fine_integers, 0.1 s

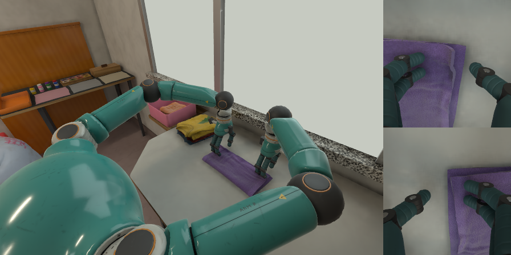R 627 -158 30, -1 1 -100, -100 1 1, 45, tips 0 -32 145, 12 31 147, -12 31 147. L 603 43 30, 0 -1 -100, 100 0 0, 61, tips 0 40 145, 12 -38 146, -12 -38 146. Base. Camera 105 -401 598, 50 66 -56, 77 -64 -8
62736,-15808,2999,22062,-22347,-240,4525,0,-3168,14545,1151,3067,14706,-1152,3068,14680,60313,4333,2985,22169,22189,-42,6079,0,3971,14535,1152,-3816,14649,-1152,-3819,14647,0,0,0

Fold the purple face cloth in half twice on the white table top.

62734,-15821,3008,22062,-22356,-233,4594,0,-3171,14541,1151,3114,14699,-1152,3115,14673,60401,4379,2988,22168,22183,-33,6207,0,4035,14537,1152,-3893,14650,-1151,-3897,14648,0,7,0
